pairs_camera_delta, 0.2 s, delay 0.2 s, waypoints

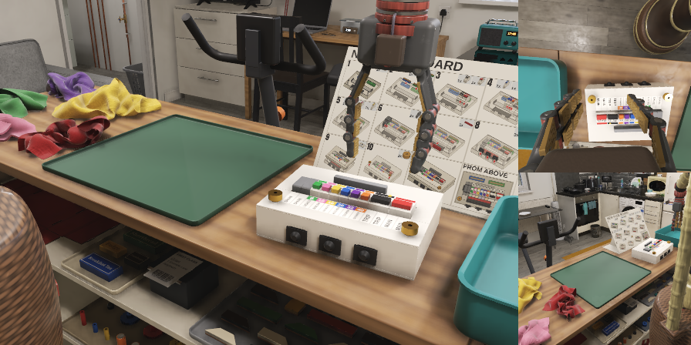R 177 -31 700, -1 91 42, -88 -20 42, 80. Base. Camera 480, 0 -91 -42

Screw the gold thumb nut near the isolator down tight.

done
